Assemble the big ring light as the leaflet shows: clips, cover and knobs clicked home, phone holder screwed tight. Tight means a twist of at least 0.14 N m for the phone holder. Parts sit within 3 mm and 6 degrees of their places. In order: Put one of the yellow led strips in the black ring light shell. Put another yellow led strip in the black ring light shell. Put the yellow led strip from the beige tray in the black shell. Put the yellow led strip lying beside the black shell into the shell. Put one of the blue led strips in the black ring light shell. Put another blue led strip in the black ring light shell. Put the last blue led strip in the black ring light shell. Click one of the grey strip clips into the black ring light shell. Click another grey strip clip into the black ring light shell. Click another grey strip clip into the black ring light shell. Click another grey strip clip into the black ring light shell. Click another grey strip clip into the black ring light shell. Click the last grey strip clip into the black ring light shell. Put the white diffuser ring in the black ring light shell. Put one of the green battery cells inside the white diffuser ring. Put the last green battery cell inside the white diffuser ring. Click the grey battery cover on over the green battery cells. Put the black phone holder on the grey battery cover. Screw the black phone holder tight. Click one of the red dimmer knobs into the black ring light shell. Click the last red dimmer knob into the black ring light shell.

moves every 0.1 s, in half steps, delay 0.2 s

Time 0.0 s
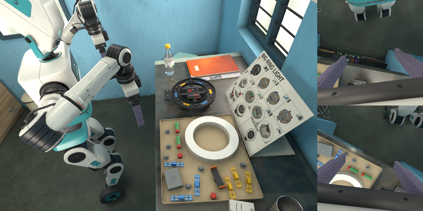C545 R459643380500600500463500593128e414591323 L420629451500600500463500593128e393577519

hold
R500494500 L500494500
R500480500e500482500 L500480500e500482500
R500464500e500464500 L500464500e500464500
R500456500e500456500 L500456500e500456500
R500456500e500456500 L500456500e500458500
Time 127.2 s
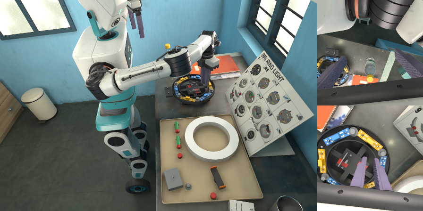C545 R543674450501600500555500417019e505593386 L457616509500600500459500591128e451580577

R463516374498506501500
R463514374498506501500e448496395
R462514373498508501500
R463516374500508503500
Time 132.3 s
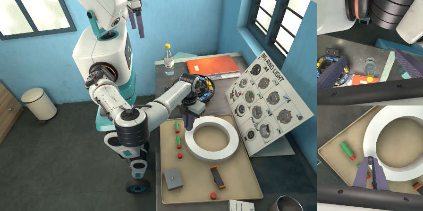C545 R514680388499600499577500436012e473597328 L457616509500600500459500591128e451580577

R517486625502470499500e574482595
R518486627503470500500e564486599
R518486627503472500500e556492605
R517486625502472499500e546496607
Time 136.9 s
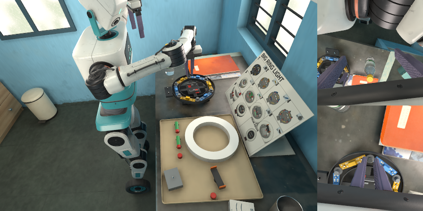C545 R526679486500600500600500510018e503601415 L457616509500600500459500591128e451580577

R495482416500520500508
R493498393500526500500
R491508382498530501505e501476390
R490514378498530501500
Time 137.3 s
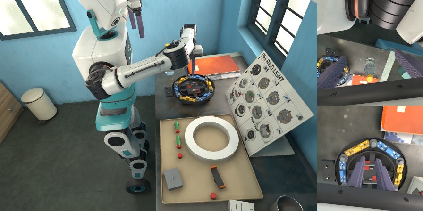C545 R525673472501600500600499500026e505595403 L457616509500600500459500591128e451580577

R490512378498530501505
R489512376500532503500
R489514376500532503504
R490514378498532501500
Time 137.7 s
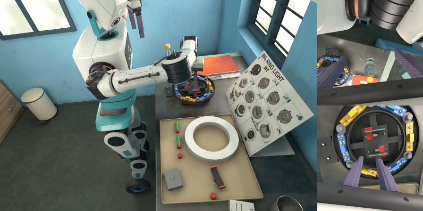C545 R523676446501600500597499477036e504592378 L457616509500600500459500591128e451580577

R490514378498532501505
R490512378498530501500e444506403
R491514379498530501500e438506412
R492516391498528501500
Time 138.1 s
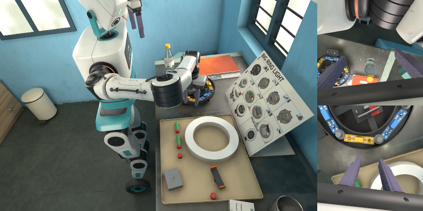C545 R521678419501600501589500454045e495593353 L457616509500600500459500591128e451580577

R492520408498524501500
R494524436498514501500
R496524463498506501500
R499514484
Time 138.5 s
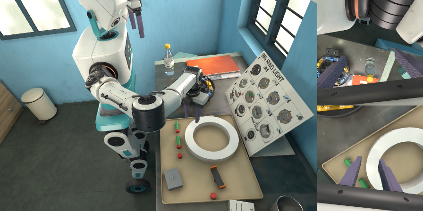C545 R519682397500600501578500438045e482596336 L457616509500600500459500591128e451580577

hold
hold
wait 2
R503500500
hold
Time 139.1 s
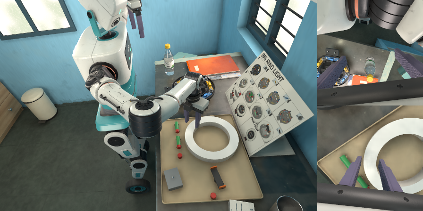C545 R519685394500600500577500437045e479598333 L457616509500600500459500591128e451580577

hold
hold
R500518503
R500538503
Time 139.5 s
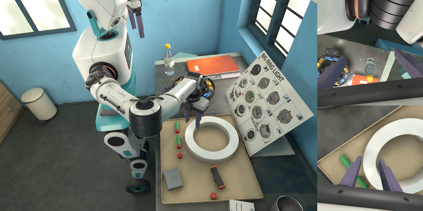C545 R519685394500600500577500437045e479598333 L457616509500600500459500591128e451580577

R500542500
R500532500
R498518501
hold
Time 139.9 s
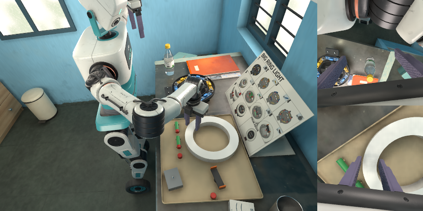C545 R519692394500600500577500437045e481600334 L457616509500600500459500591128e451580577

hold
R500500500500500500460
R502500499500502500460
R500500500500500500460
R500500500500500500460
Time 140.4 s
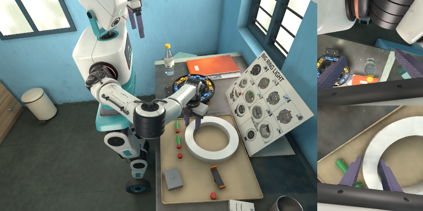C545 R519693394500600500577500437045e481601334 L457616509500600500459500591128e451580577

R500500500500500500490
R500500500500500500490
R500500500500500500490
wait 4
R500480500
R500456503500498500500e494478499
R498428514500482500500e495464503
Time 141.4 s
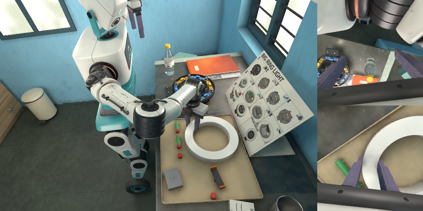C545 R519693394500600500577500436037e481601334 L457616509500600500459500591128e451580577

R493414532500464500500
R484428565497452500500
R476454598497446500500
R471480616500444500500
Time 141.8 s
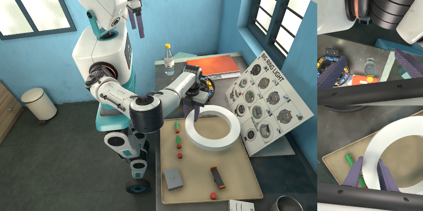C545 R518677399500600501588500452037e480595334 L457616509500600500459500591128e451580577

R470494621500444500500e561484587
R470500621502444499500e556484597
R472500620502446499500e550490602
R474500609503452500500e539498594
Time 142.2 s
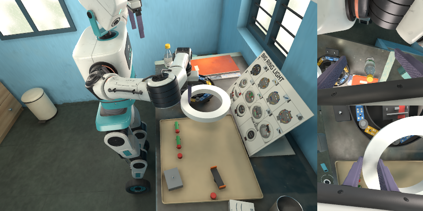C545 R511673424500600499600500493037e493590351 L457616509500600500459500591128e451580577

R478502594503458500500
R483500570502468499500
R489498547502478499500
R496500522502490499500
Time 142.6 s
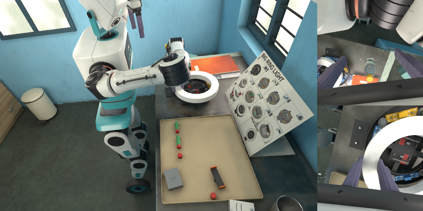C545 R506674447499600499596501528037e502589372 L457616509500600500459500591128e451580577

hold
hold
R500498500
hold
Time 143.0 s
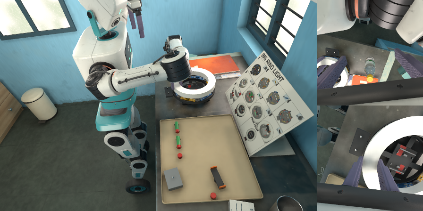C545 R505674451500600499594501535037e503589378 L457616509500600500459500591128e451580577

hold
R502510499
R503520500500498497500
R501526502
R500526500
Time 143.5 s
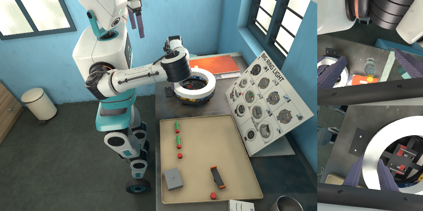C545 R505675451500600499594500535037e503590378 L457616509500600500459500591128e451580577

R499526498
R500522500
R499522498
hold
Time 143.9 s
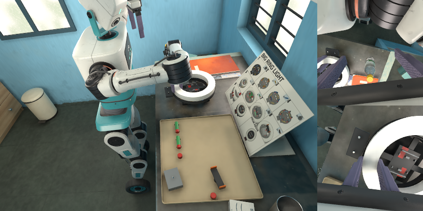C545 R505679451502600500593499536037e504592379 L457616509500600500459500591128e451580577

hold
R499502498
R499484498
R500470500
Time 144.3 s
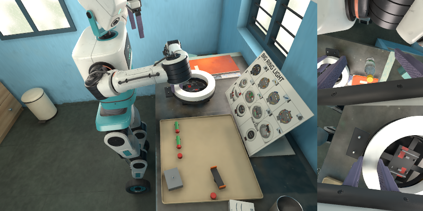C545 R505679451502600500593498536037e504592379 L457616509500600500459500591128e451580577

R500464500
R500478500
hold
R500498500
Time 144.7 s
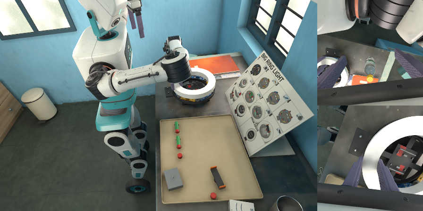C545 R505674451501600500593500536037e504590378 L457616509500600500459500591128e451580577

hold
hold
hold
R503510500
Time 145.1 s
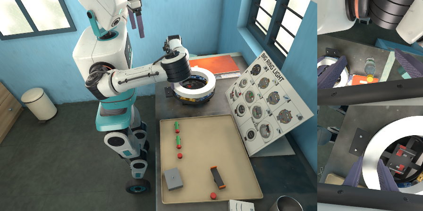C545 R505674451500600500593500536037e503590378 L457616509500600500459500591128e451580577

R502520499
R500526500
R500526500502502499500e502506503
R500526500
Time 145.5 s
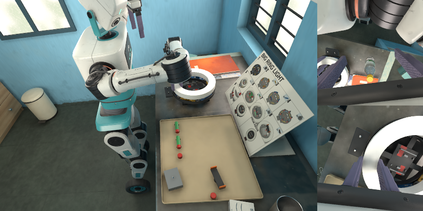C545 R505676451500600500593500536037e504591378 L457616509500600500459500591128e451580577

R500522500
R500522500
hold
hold
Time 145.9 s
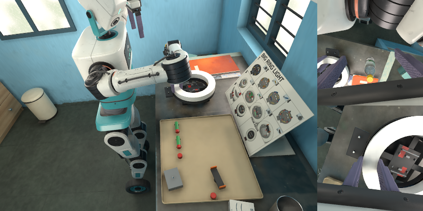C545 R505679451502600500594498535037e504592379 L456616509500600500459500591128e451580577

R500502500
R500484500
R500470500
R498464501
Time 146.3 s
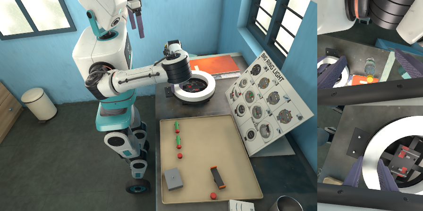C545 R505679451501600500594499535037e504592378 L457616509500600500459500591128e451580577

R500478500
R502492499
hold
hold
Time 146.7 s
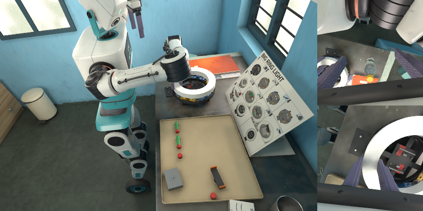C545 R505674451501600500594500535037e503590378 L457616509500600500459500591128e451580577

R498510501500498500500
R500520503
R501526502
R500526500
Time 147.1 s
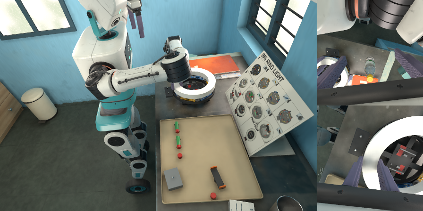C545 R505675451500600500593500536037e503590378 L457616509500600500459500591128e451580577

R500526500
R500524500
R500514500
R500504500
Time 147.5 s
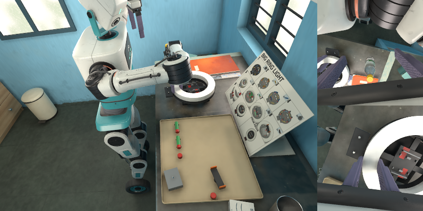C545 R505681451500600500593500536037e504593379 L457616509500600500459500591128e451580577

hold
hold
R500500500500500500514
R500498500500500500509
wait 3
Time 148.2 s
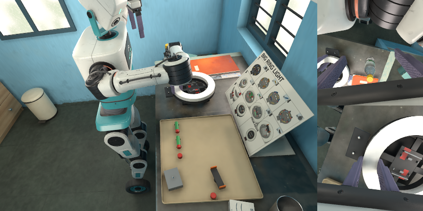C545 R505682451500600500593500536037e505594379 L457616509500600500459500591128e451580577

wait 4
R499500498
hold
hold
hold
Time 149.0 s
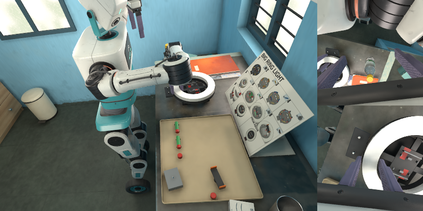C545 R505682451500600500593500536046e505594379 L457616509500600500459500591128e451580577

R500480500
R499462498
R499460488
R498470472500502500493e487476470
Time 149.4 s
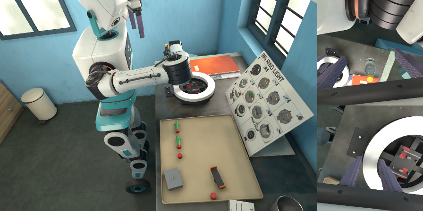C545 R505679451500600500593500535046e504593378 L457616509500600500459500591128e451580577

R495488437500510500500
R491504406500516500486
R490516388500520500500
R490522378498522501492
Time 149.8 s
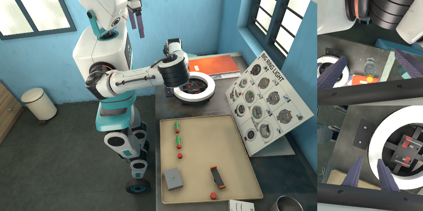C545 R504674441500600500595500531032e501589371 L457616509500600500459500591128e451580577

R489524376498524501500
R488526379498524501500e425522396
R490534392498522501500e427524414
R491542411497518500500e438530436
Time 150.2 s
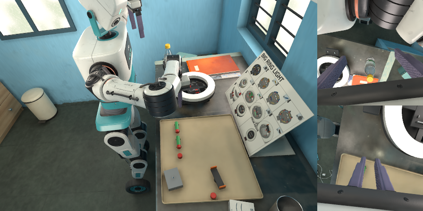C545 R502679414500600501599500514024e490593345 L457616509500600500459500591128e451580577

R494544443497512500500e463524465
R498538472498506501500e487518485
R500522490
hold
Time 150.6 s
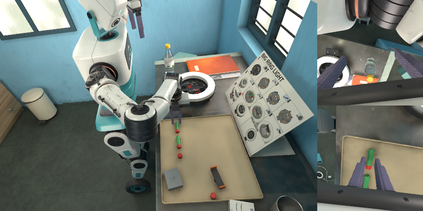C545 R500687398500600501600500503024e476599330 L457616509500600500459500591128e451580577

hold
hold
hold
R501514502
R503528500500502500500
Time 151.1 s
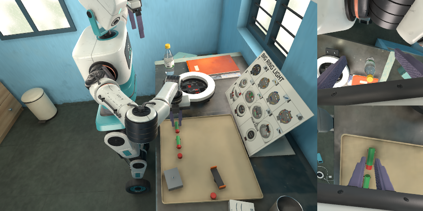C545 R500689398500600500600500502024e476600330 L457616509500600500459500591128e451580577

R500532500
R500526500
R500514500
hold
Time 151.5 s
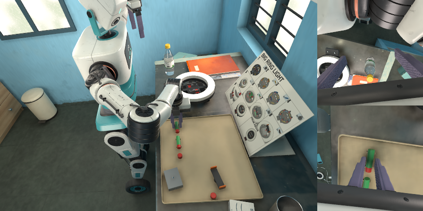C545 R500694398500600500600500501024e478602331 L457616509500600500459500591128e451579577

hold
R500500500500500500476
hold
hold
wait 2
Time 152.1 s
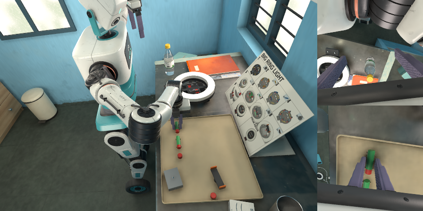C545 R500696398500600500600500501024e478603331 L457616509500600500459500591128e451579577

hold
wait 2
R500478500
R502454503
R508428514500498500500
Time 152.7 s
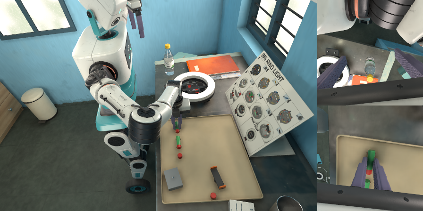C545 R500695398500600500600500501016e478603331 L457616509500600500459500591128e451579577

R515414531e513454522
R531426561500496500500
R548448589500496500500
R556470605500496500500
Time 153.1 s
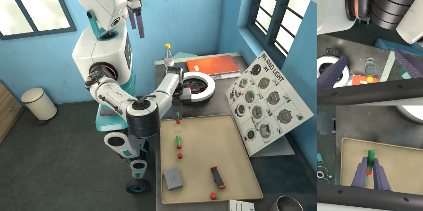C545 R503679403500600500600500502016e478596332 L457616509500600500459500591128e451580577

R558484611500496500500
R558490613502496499500
R559492612503496498500e550494606
R559492612503496498500
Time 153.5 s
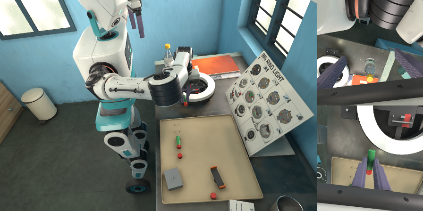C545 R515673426499600499600501506016e494590353 L457616509500600500459500591128e451580577

R558494611502496499500
R555506599500496497500
R546520583
R531530554
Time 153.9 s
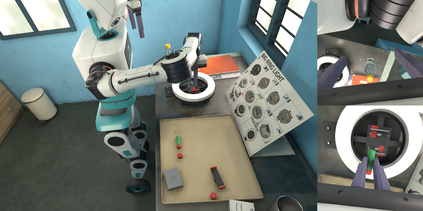C545 R527672450499600499600501509016e504590378 L457616509500600500459500591128e451580577

R517532525
R509522506
hold
hold
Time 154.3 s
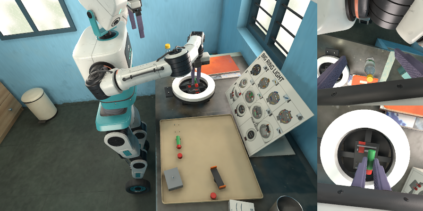C545 R532677461500600499600500510016e506595392 L457616509500600500459500591128e451580577

hold
R502510499500498500500
R502520499
R500524500
R499520498
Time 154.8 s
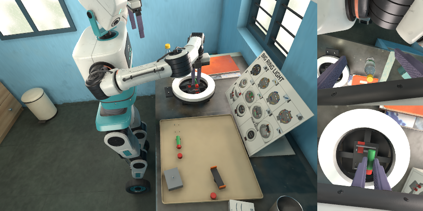C545 R533679460500600500599500510016e506596392 L457616509500600500459500591128e451580577

R499520498
R500518500
R501510502
hold
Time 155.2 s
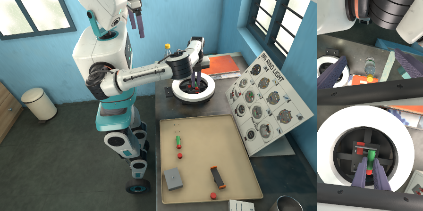C545 R532683460500600500599500510016e507599392 L457616509500600500459500591128e451580577

hold
R500500500500500500515
R500498500500500500505
hold
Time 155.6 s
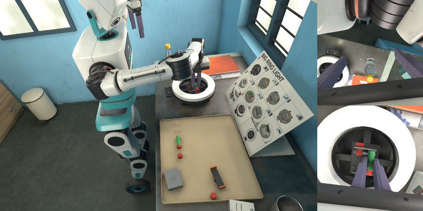C545 R533685460500600500599500510016e507600392 L457616509500600500459500591128e451580577

hold
hold
hold
hold
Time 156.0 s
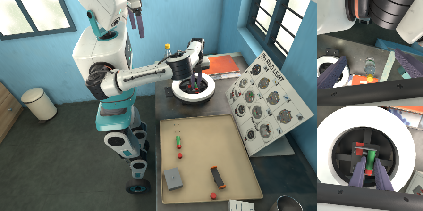C545 R533684460500600500599500510021e507600392 L457616509500600500459500591128e451580577

hold
R500486500
R499472498
R497462492
R495458482500504500500
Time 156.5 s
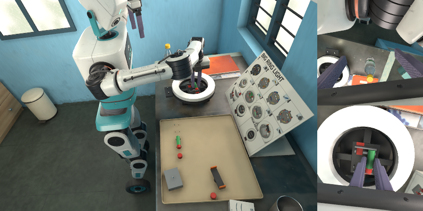C545 R533682460500600500599500510021e507599392 L457616509500600500459500591128e451580577

R486466463501526502500
R479480446501552502500e488468445
R475492437500564500500
R474498435498568501500
